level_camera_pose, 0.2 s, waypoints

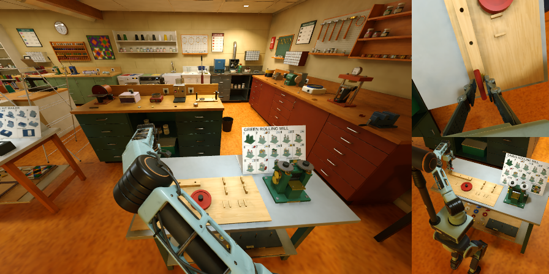R -259 580 519, -1 100 0, 7 0 -100, 26. Base. Camera 676, 0 54 84, 100 0 0
R435645380499600500507500400026 B500500500

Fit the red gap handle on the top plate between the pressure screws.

R435645380499600501507501400007
